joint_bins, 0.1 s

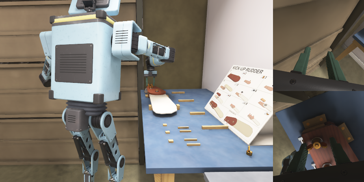R joints 85 33 -87 76 -101 82 30, 540 -214 69, 0 1 -100, 24 -97 -1, 48. L joints 20 43 -18 134 -147 66 21, 451 215 168, 75 -35 -57, -42 -91 0, 35. Torso joints 506. Base. Camera -860 -624 348, 91 35 -23, 36 -93 -2

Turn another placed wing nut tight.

129 128 126 128 129 127 86 111 128 128 128 128 128 128 128 81 128 128 128 128
